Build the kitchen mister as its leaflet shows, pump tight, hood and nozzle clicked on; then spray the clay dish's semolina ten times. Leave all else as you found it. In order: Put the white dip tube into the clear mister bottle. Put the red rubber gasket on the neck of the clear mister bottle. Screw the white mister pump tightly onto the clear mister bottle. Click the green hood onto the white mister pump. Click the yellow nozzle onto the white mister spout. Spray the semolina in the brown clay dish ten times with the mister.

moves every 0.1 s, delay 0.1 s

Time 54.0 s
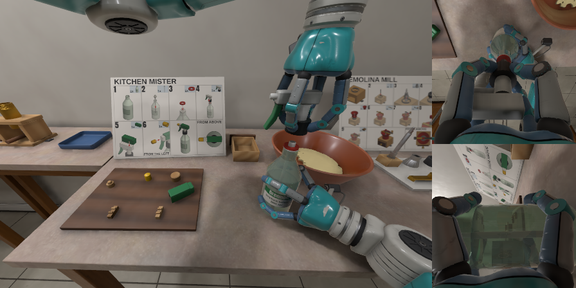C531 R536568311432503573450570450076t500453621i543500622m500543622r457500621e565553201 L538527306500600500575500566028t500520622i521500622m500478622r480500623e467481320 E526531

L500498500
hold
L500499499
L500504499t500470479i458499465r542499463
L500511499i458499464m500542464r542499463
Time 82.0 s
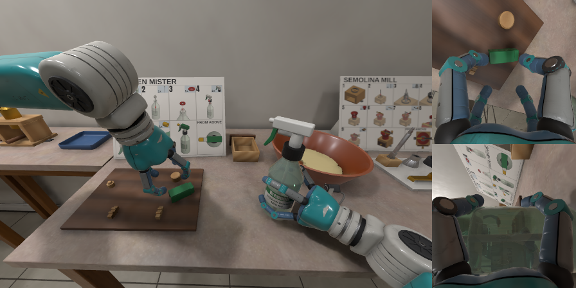C531 R536569311432503573450571450070t500457620i538500620m500540620r459500620e565553201 L476560309517595526518471594058t500536623i536500623m500464623r464500623e395508308 E526531

Ri456502481m496453478r548502478 L501499500499501500500
Ri456502481m496453478r548502478 L503503504496501502500
Ri456502481m496453478r548502478 L506509508491500506500
Ri456502481m496453478r548502478 L509517511485500510500e524502513
Ri456502481m496453478r548502478 L510524512483501512500
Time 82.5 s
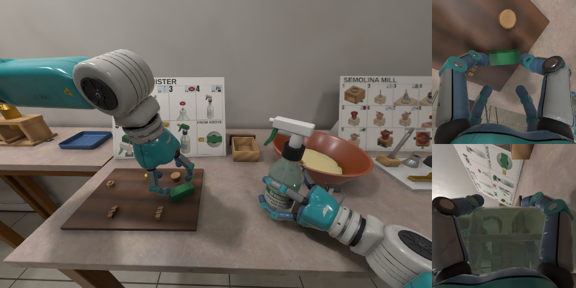C531 R536569311432503573450571450070t500457620i538500620m500540620r459500620e565553201 L478565312509599513521485597058t500536623i536500623m500464623r464500623e401508311 E526531

Ri456502481m496453478r548502478 L507527509487501509500
Ri456502481m496453478r548502478 L503526503493500504500
Ri456502482m496453478r548502478 L500521500
Ri456502482m496453478r548502478 L499515500500500500500
Ri456502482m496453478r548502478 L500507499
